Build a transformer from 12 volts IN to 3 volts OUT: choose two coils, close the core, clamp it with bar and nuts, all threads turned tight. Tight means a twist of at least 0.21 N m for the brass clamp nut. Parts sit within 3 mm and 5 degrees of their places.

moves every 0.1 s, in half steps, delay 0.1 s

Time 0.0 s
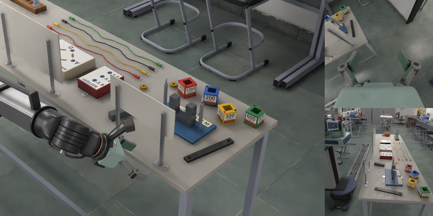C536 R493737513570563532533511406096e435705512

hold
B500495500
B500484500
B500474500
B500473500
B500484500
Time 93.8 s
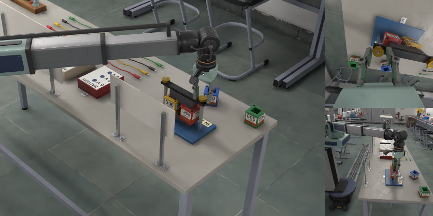C536 R545772640500600500406500535038e520717637

R500500500500352500500
R500500500500352500500
R500500500500358500500
R500500500500386500500
R500500500500422498462
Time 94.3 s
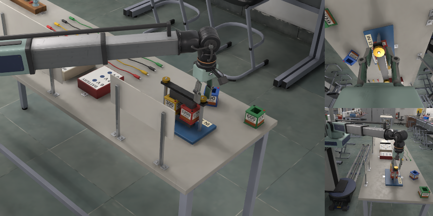C536 R545772640500600500427500432038e520717637

R500500500500458498500
hold
hold
hold
hold
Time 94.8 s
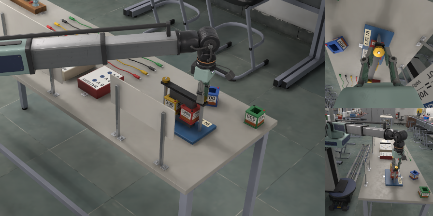C536 R545772640500600500456500410028e520717637

R502500500500550500500
R502500500500600500500
R502500500500634500500
R500500500500644500500
R500500500500646500500
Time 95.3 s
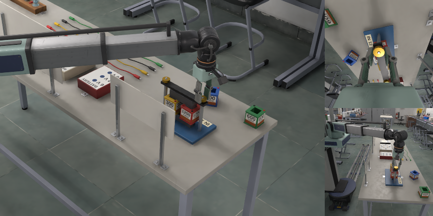C536 R545772640500600500414500448028e520717637

R500500500500648500500
R500500500500648500500
R500500500500648500500
R498500498500648500500
R498500498500648500500
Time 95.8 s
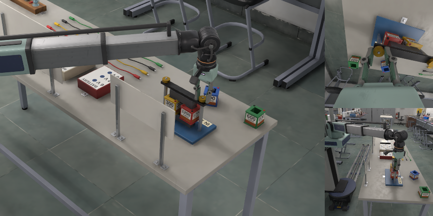C536 R545772640500600500416500554028e520717637

R498500500500648500500
R498500500500648500500
R498500500500648500500
R498500500500646500500
R498500500500646500500
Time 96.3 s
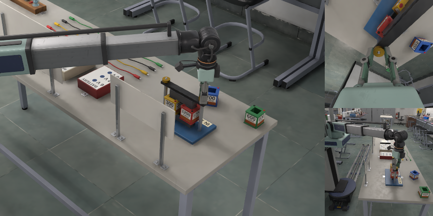C536 R545772639500600500512500599028e520717637

R498500500500648500500
R498500502500648500500
R498500502500648500500
R498500502500648500500
R498500502500648500500
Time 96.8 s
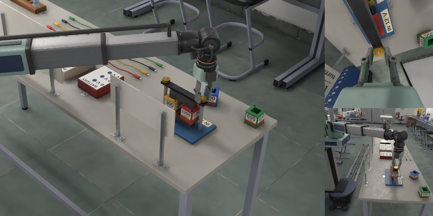C536 R545772639500600500590500543028e520717637

R498500502500648500500
R498500502500646500500
R500500502500646500500
R500500502500642500500
R500500502500614500500
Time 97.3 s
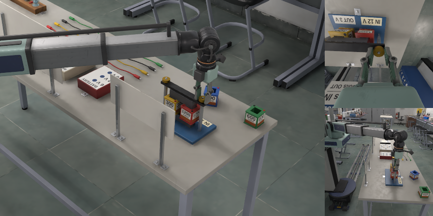C536 R545772639500600500571500430028e520717637

R500500502500578500510
R500500502500542500509
hold
hold
R500500500500492500500
